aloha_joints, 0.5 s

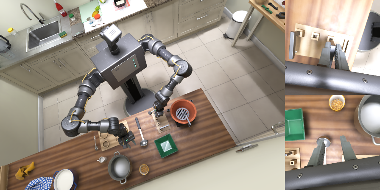R joints 113 39 -123 113 -60 -15 -16, 578 -299 238, 42 -4 -91, -7 -100 1, 36. L joints 97 7 -118 99 -47 7 -103, 468 -7 134, -8 -27 -96, -96 27 0, 11. Torso joints 798. Base. Camera 833 -136 1348, -43 11 -89, 56 81 -18
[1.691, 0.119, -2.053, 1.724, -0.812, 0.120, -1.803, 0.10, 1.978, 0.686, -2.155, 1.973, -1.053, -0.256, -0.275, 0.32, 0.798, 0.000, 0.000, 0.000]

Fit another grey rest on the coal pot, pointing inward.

[1.809, 0.136, -1.918, 1.774, -1.003, 0.221, -1.250, 0.00, 1.870, 0.567, -2.046, 1.903, -1.058, -0.187, 0.217, 0.32, 0.798, 0.000, 0.000, 0.000]
